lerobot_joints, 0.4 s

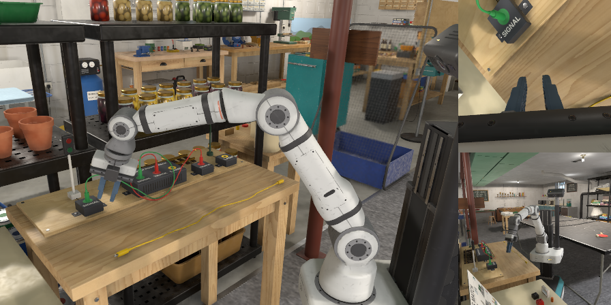R joints 4 29 75 -5 57 81, 725 -67 113, 32 -10 -94, -94 -13 -31, 22. Torso joints 289. Base. Camera 406 851 592, -1 -94 -35, -100 0 3
{"j1.pos": 4.2, "j2.pos": 28.7, "j3.pos": 74.7, "j4.pos": -5.4, "j5.pos": 57.4, "j6.pos": 81.3, "grip.pos": 20, "t1.pos": 288.8, "forward.pos": 0.0, "left.pos": 0.0, "turn_left.pos": 0.0}

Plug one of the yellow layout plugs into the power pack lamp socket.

{"j1.pos": 6.0, "j2.pos": 24.6, "j3.pos": 81.2, "j4.pos": 8.0, "j5.pos": 56.2, "j6.pos": 86.7, "grip.pos": 20, "t1.pos": 288.7, "forward.pos": 0.0, "left.pos": 0.0, "turn_left.pos": 0.0}
